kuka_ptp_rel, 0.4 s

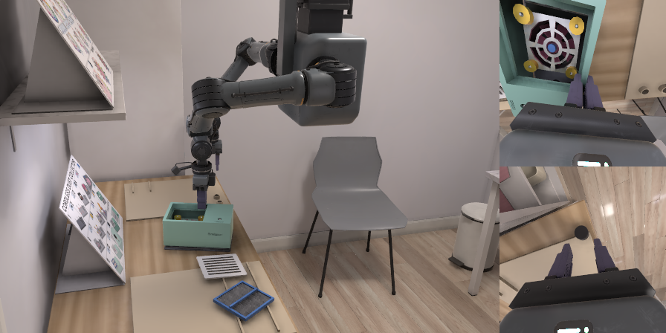R joints 75 89 -123 105 -43 -11 21, 252 -518 878, 0 0 -100, -99 16 0, 42. L joints 86 -5 -121 90 -60 -4 -10, 364 -55 925, 0 0 -100, -28 -96 -1, 9. Torso joints 634. Base. Camera 582 1425 1653, -24 -90 -36, -97 24 2

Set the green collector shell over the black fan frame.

R: PTP_REL {A1 -0.01, A2 0.05, A3 -0.03, A4 0.07, A5 0.01, A6 -0.03, A7 0.00}
L: PTP_REL {A1 -0.37, A2 -0.04, A3 0.09, A4 -0.29, A5 -0.12, A6 -0.20, A7 -0.20}
L: GRIP(0.2)
